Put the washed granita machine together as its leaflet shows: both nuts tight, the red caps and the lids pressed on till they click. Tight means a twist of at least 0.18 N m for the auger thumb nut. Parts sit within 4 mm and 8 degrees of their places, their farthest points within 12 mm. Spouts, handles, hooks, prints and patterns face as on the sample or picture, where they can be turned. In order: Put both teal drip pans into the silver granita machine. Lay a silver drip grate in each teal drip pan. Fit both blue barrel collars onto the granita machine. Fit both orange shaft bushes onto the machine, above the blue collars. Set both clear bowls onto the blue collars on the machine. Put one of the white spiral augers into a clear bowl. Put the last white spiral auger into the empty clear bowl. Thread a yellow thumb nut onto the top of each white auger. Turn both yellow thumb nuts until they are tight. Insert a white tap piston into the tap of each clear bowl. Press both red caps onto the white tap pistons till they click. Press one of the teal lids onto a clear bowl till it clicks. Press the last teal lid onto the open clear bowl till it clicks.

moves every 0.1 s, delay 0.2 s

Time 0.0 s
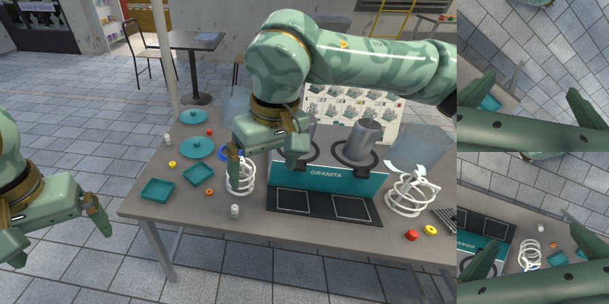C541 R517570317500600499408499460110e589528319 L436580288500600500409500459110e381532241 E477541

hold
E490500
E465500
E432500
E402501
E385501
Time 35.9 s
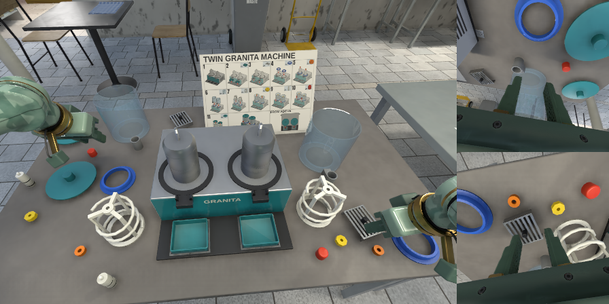C548 R585616298495597525401499486036e640544239 L411597350498587548400500495035e374546259 E500549

B514547427
B513547428
B512544431
L500499499 B511540437
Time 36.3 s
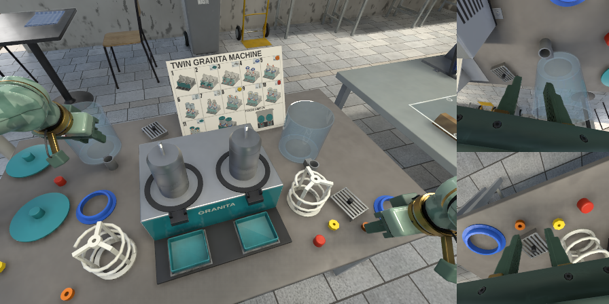C548 R585616298496597525401499486036e640544239 L411597350498588548400500495035e374546259 E500549

B509534447
B507526460
B504516474
B502507488
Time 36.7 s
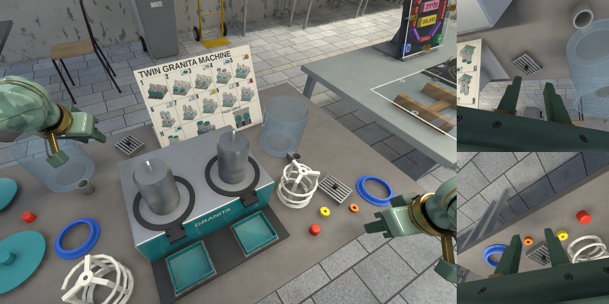C548 R585616298496597525401499486036e639544235 L411597350498588548400500495035e374546262 E500549

hold
hold
hold
hold
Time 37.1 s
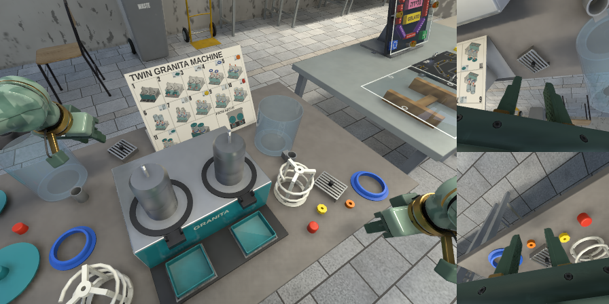C548 R585616298496597525401499486036e639544236 L411597350498587548400500495035e373546262 E500549

hold
R500495505502500500500 L499504506500501500500
R499490511505499501500 L498509513500502500500
R497487517508498502500 L496514518500503500500
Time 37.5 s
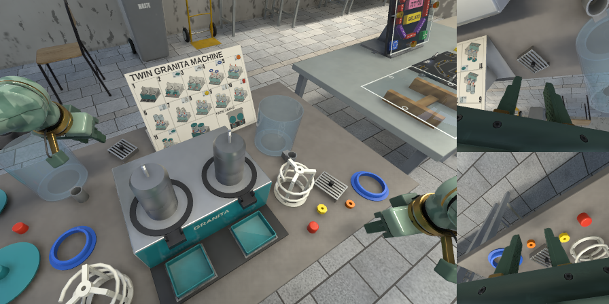C548 R585615299496596526401499486036e639544236 L410598351498587548400500496035e373547263 E500549

R496487521511498502500 L496516521500504500500
R495490525513498503500 L496518523500504500500
R494493527514498503500 L497520523501505500500
R493495529515497503500 L498521519501504500500
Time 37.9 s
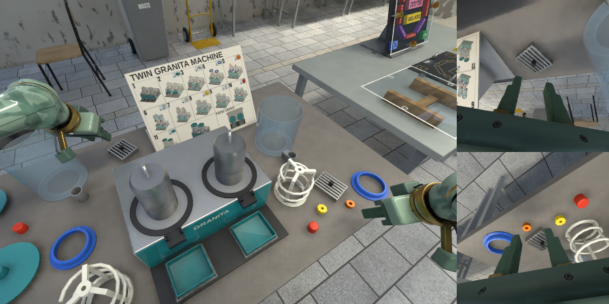C548 R584610308492591540401498484036e639544236 L409605360501588548400501501035e378551269 E500549

R493498528516497503500 L499521513500503501500
R493503527515498503500 L500518509
R494508525513498502500 L501514506
R495511521510499501500 L501507504
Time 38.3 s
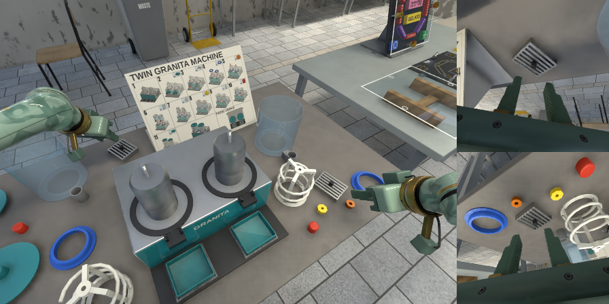C548 R581610320486580558402498480036e638548237 L408614366503588548400500506035e383555273 E500549

R496513517507499501500 L500502501
R497514513504499501500
R497513510
R498508505
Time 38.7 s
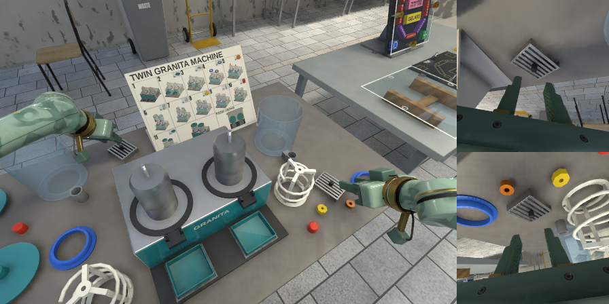C548 R579615328484573566402499478036e635557239 L408616368503588548400500506035e384556274 E500549

hold
hold
hold
R500508506500501500500 L500509504501499499500
R499516513 L501519509
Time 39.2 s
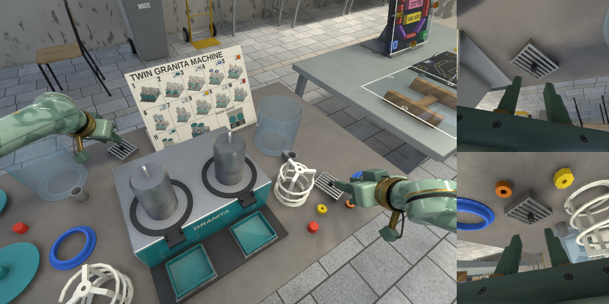C548 R578618330484573566402499478036e634559240 L408616368503588548400500506035e384556274 E500549

R497520516501501501500 L501523511
R497520515 L501521510
R498517512 L501518508
R498512509 L501514506
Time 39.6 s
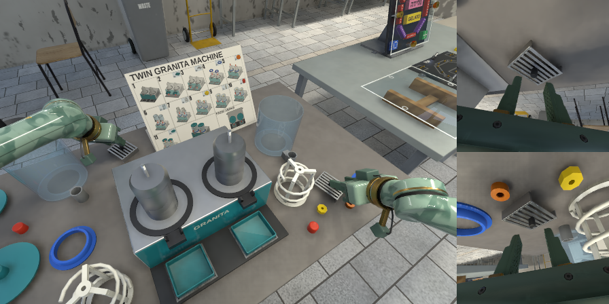C548 R578626336484572567402498479036e630567243 L409625372503587548400501505035e389561277 E500549

R499507506 L500508504
R499503503 L500503502
hold
L500500499
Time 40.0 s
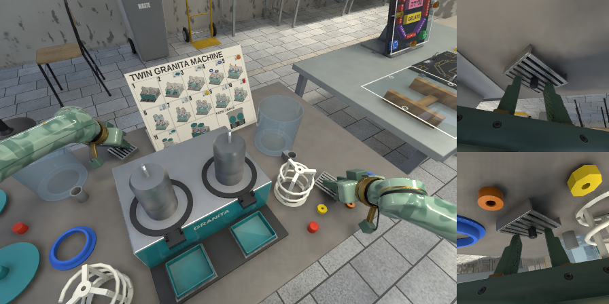C548 R577629339484572567402498479036e628571245 L409629374503587549400501505035e392563279 E500549

R500500499500500500464 L500500499500500500465
hold
hold
R501499500
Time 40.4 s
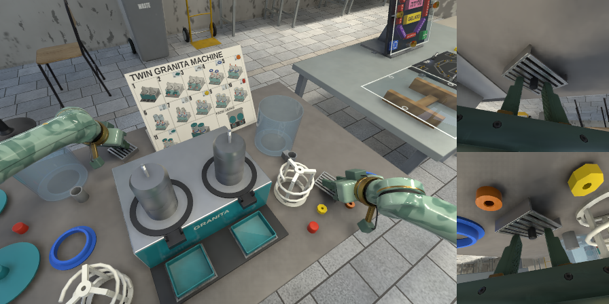C548 R577630339484572567402498479013e628571245 L409629374503587549400501505011e392563279 E500549

hold
hold
hold
hold
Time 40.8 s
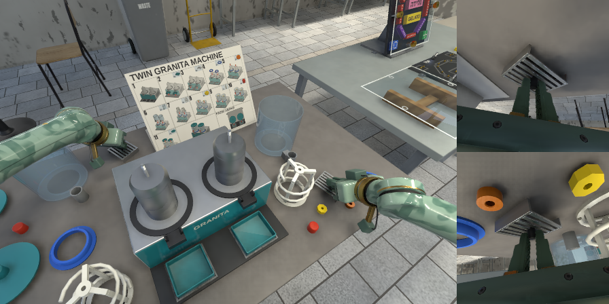C548 R577630339484572567402498479010e628571245 L409629374503587549400501505011e392563279 E500549

hold
R500499500
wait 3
R500488499 L500488500
R500476499500499500500 L500476500500499500500
R500471499500492500500 L499470498500493500500
R500473498500484500500 L499469497500487500500e492484500
R502477495499476500500 L499469494500482500500
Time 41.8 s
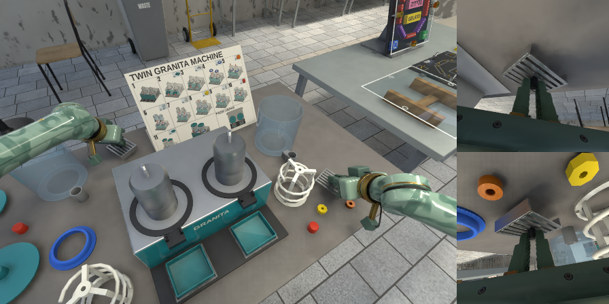C548 R577623339483572567403498477010e630566245 L409623374502587549400501503011e390560278 E500549

R506478493499471500500 L498469490500478500500
R508478491500470500500 L497470487500475500500
R507480489500469500500 L497471484500473500500
R506482485500468500500 L497471483500471500500
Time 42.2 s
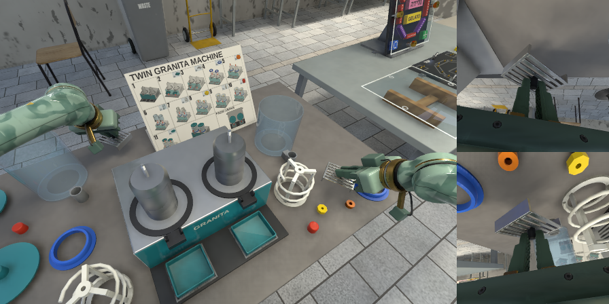C548 R579613337461573556417498444010e635553244 L408610371488587548403501474011e387553278 E500549

R503483480500466501500 L497471481499470500500
R501484475500465501500 L498471480499471500500
R498487473500467501500 L500473480499474500500e503483506
R496492474500472500500 L500476482499479500500
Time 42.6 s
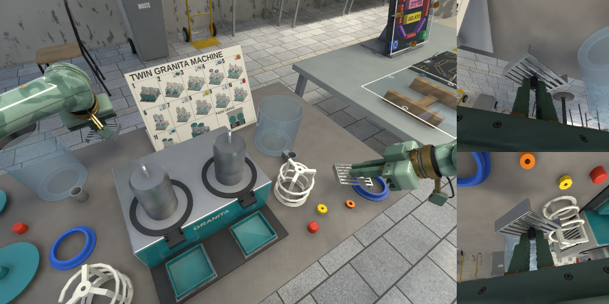C548 R580605330439572532453499412010e636550244 L407597363470587538423501436011e387548280 E500549

R495494477500478500500 L501479484499483500500
R494496480499483500500 L501483487500487500500
R493497484499488500500 L501486490500491500500
R493498488500493500500 L501489492499494500500
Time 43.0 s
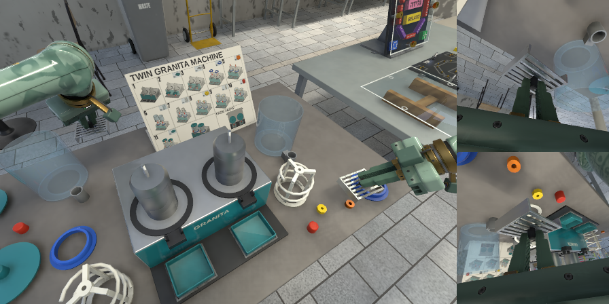C548 R579602320431571508488500401010e636550246 L407588356460587528445501417011e387542282 E500549

R496498493500497500500 L501493495
L500498498500499500500
hold
L500500500
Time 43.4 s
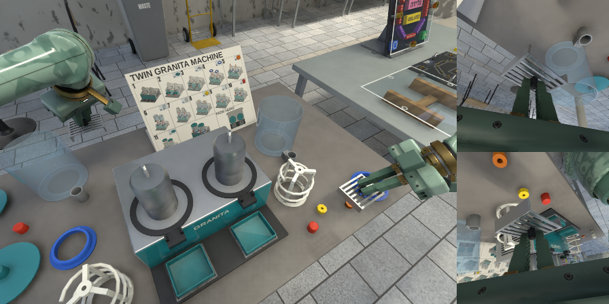C548 R577601316430572501498500400010e636550245 L407584353458587525451501413011e387541282 E500549

R500498499 L500498500
R500493499e499498498 L501492499e501493499
R500484500501500500500e498494497 L500483499e502484497
R500476499e497490497 L500475498e503478496
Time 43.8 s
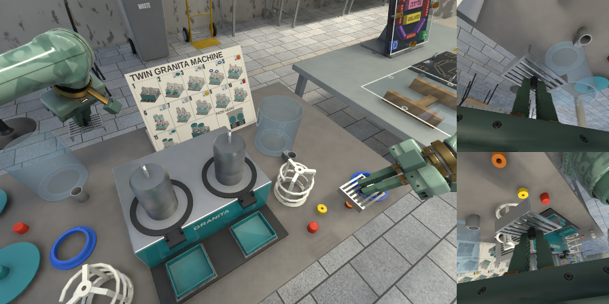C548 R577601316430571501498500400010e636550245 L407584353458587525451501413011e387540282 E500549

R500472499e497488497 L500472498501500499500e503477496
R500476500e496488498 L500476499e504479496
R500480500e496487499 L500480500500500500500e505480497
R500480500e496487499 L501480500e506480498
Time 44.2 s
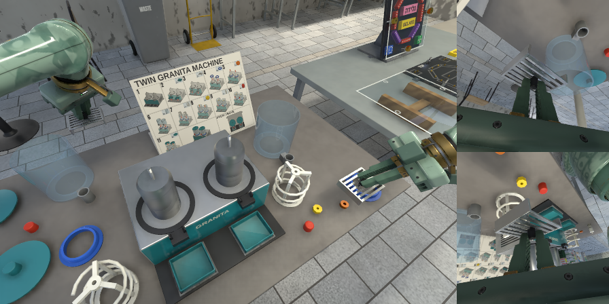C548 R577598320430571502498501400010e634554248 L407581357459587525451502413011e389539285 E500549

R501481499e496488499 L500482499e505482497
R500481500e495488499 L500481500500500500500e505482497
R500485500e494489500 L500484500e506484498
R500491500e494493500 L500492500e505490498
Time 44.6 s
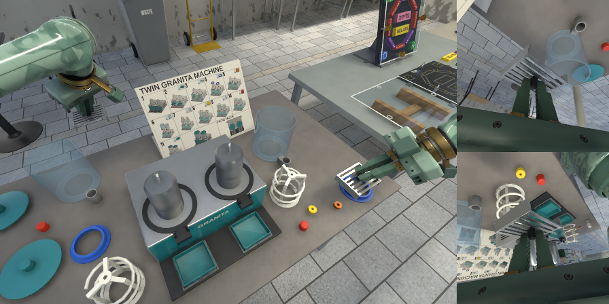C548 R577599324430571502498500400010e632558252 L407582361458587525451502413011e391540287 E500549

R500497500500500499500e497498500 L500498500500500500500e503497499
hold
hold
L499498500500500500500
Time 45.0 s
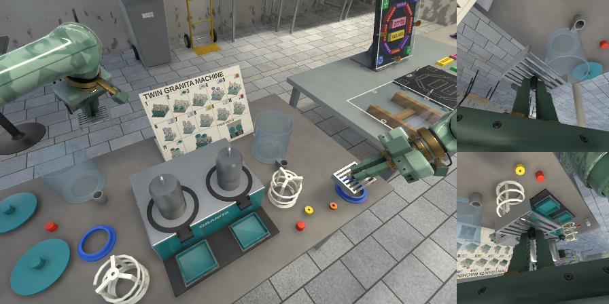C548 R577602326431572501498500400010e631561254 L408585363459588525451501413011e393542289 E500549

hold
R496502495 L504498497500502500500
R490507489 L511497494500506500500
R482512482 L518496491500510500500
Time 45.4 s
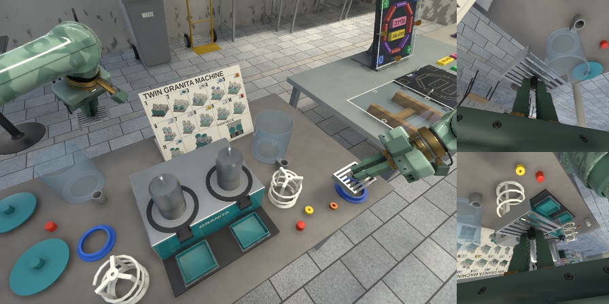C548 R576602325431572502498500400010e631560253 L408585363459588525450501413011e392542288 E500549

R475517476500500501500 L524495488500513500500
R470521473 L529495486500517500500
R466524471 L534495485500520500500
R462525472 L538494483500524500500
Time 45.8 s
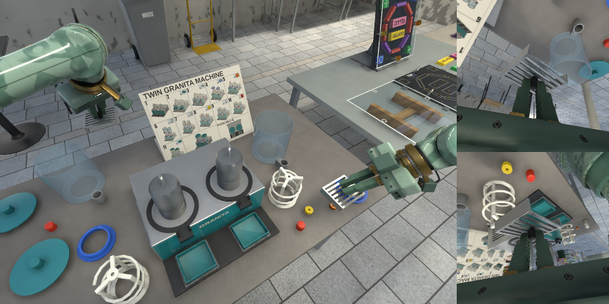C548 R566610316430572502498500400010e632562248 L418583359464587533434501425011e390542287 E500549

R461526474 L541493482499528500500
R460527476 L544492479499534500500
R459527480500501501500 L547490475500539500500
R456524488 L548489471500543500500
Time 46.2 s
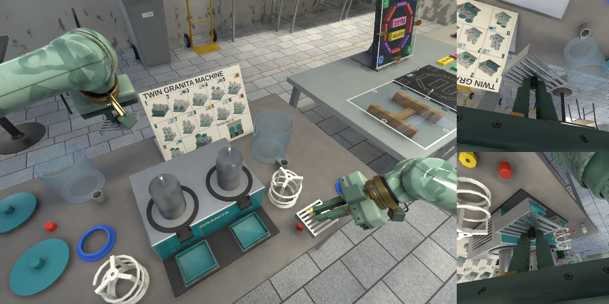C548 R547623304430572501497499400010e629570245 L438580350483587546406500465011e388543285 E500549

R452520498 L547487467499546500500
R452514510 L544486464499548499500
R454508519 L540485461499549499500
R461508522 L537484459500550500500
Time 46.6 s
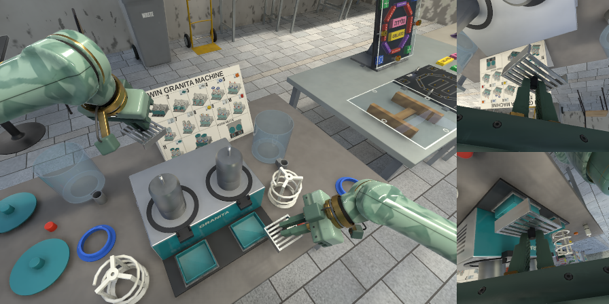C548 R529631303430571501497499400010e618583250 L456576337511588547403500524011e386545282 E500549

R470513518 L534486458500549500500
R480518512 L533491457499550499500e504510502
R491519506 L533497456499550499500
R498515502 L532504458499549500500
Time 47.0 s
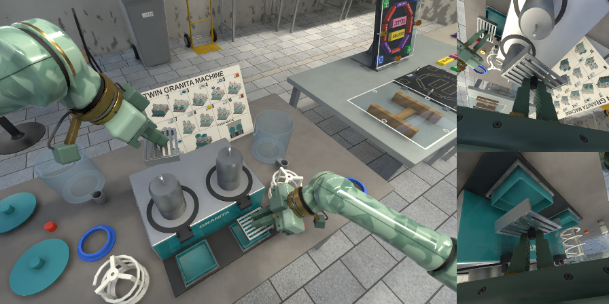C548 R515636311430571501497499400010e605591259 L471570319540588527444499583011e385547281 E500549

L532509459500549500500
R501501500 L530513461500550500500
L528516462499549500500e536520520
L527519464499548500500
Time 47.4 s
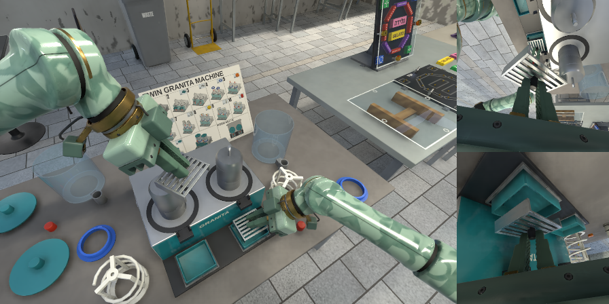C548 R514640312430571502497499400010e604593258 L484574302547588493516500599011e394553288 E500549

L526521465500549500500
L524522467500549500500
L523523468500549500500
L523525470500549499500e556514511
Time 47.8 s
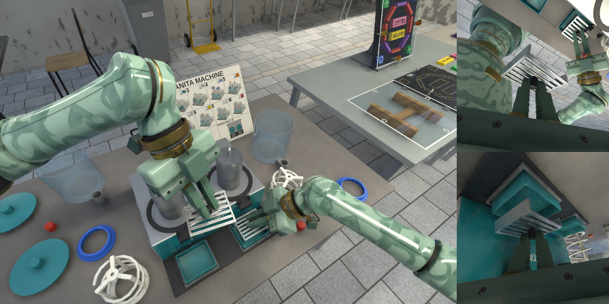C548 R514640312430571502497499400010e604593258 L495583287529588463578501563011e413560296 E500549

L522526471500549499500e558514507
L521528472500548500500e559511503
L521530474501548500500e559503500
L519533477501548499500e555497498
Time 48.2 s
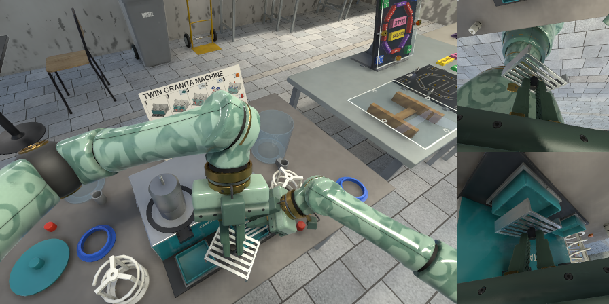C548 R514640311430571501497499400010e604593258 L506597273491587452599502485011e438565299 E500549

L516537479501548499500e552496494
L506541486500548499500e541502491
L492544497500548499500e525507491
L478539509500545499500e505506496
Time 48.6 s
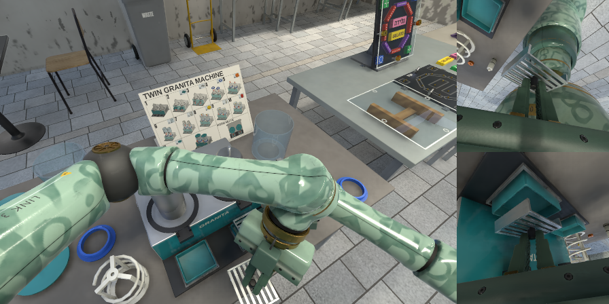C548 R514640312430571501497499400010e603593259 L510614266461587470564501423011e460565297 E500549

L466529521500542499500e488501503
L462520527500539499500e478497507
L463516527500535500500e474497507
L472511520500525501500e479497505
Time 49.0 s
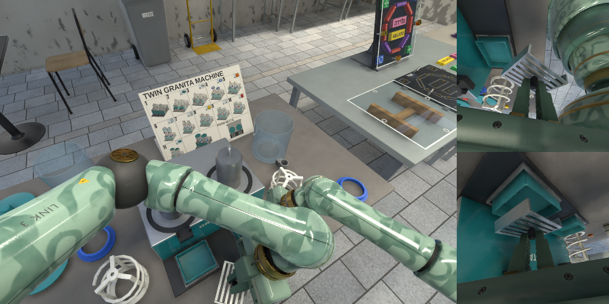C548 R514640312430571502497499400010e604593258 L499625274452588494514501401011e457566297 E500549

L487504509500511500500e490498503
L498500502500503500500
hold
hold
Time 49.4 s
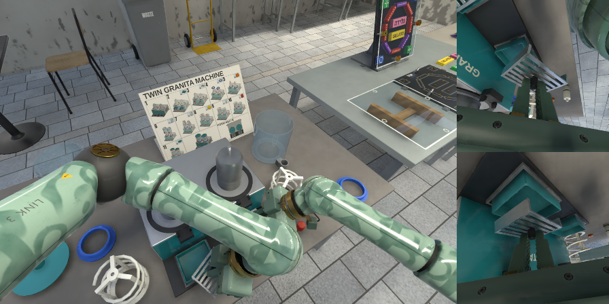C548 R514640311430571501497499400010e604593258 L491628279452587505491501400011e451565299 E500549

L488506508500509500500
L477512517500518500500e473510498
L474515519500520500500e469510497
L477515516500518500500e472512494
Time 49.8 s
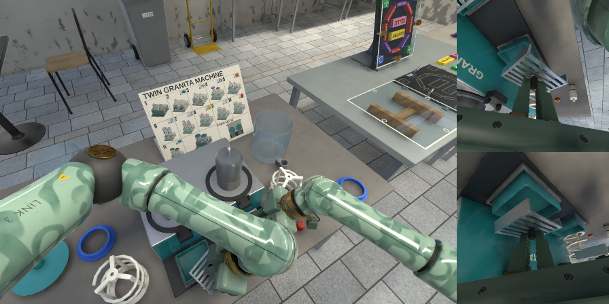C548 R514640312430571502497499400010e603593258 L486631283452587511478501403011e446567298 E500549

L481516513500516500500e475512493
L486517510500513500500e481511494
L492516507501509500500e488512493
L497514503501505500500e493512492
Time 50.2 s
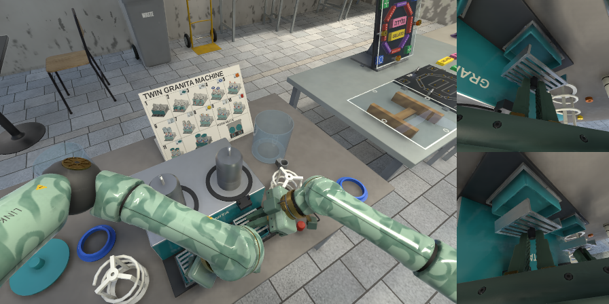C548 R514640312430571502497499400010e604593258 L478638289456587522455500411011e435572296 E500549

L499508501
L500503499500501500500
hold
hold
